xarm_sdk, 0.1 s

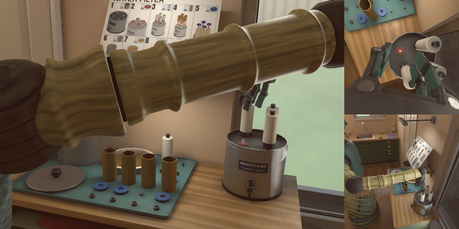R 863 -433 331, 14 26 -96, 89 -45 0, 53. Base. Camera -293 -593 631, 89 33 -30, 36 -93 3
arm.set_servo_cartesian([863.2, -432.8, 330.9, 179.8, -17.0, 63.1])
arm.set_gripper_position(405)
base.move(0.0, 0.0, 0.0)

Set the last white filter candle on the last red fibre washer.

arm.set_servo_cartesian([855.4, -406.7, 310.4, 180.3, -26.0, 60.2])
